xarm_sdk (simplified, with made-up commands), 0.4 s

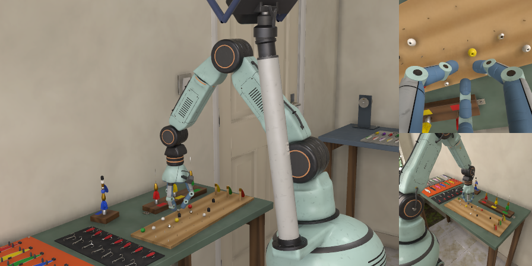R 425 56 65, -1 0 -100, 72 70 -1, 25, tips 0 -20 146, 17 10 146, -18 10 146. Base. Camera -676 1250 679, 62 -75 -22, -77 -63 -2
arm.set_servo_cartesian([425.4, 55.9, 64.8, -179.7, -0.2, 134.2])
arm.set_gripper_position(147)
arm.move_thumb(0.0, -20.2, 146.3)
arm.move_index(17.3, 10.4, 146.4)
arm.move_middle(-18.0, 10.0, 146.4)
base.move(0.0, 0.0, 0.0)

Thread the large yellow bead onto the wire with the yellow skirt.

arm.set_servo_cartesian([415.7, 71.5, 50.1, -179.8, -0.5, 134.7])
arm.set_gripper_position(149)
arm.move_thumb(0.0, -20.3, 146.3)
arm.move_index(17.4, 10.4, 146.3)
arm.move_middle(-18.9, 10.6, 146.4)
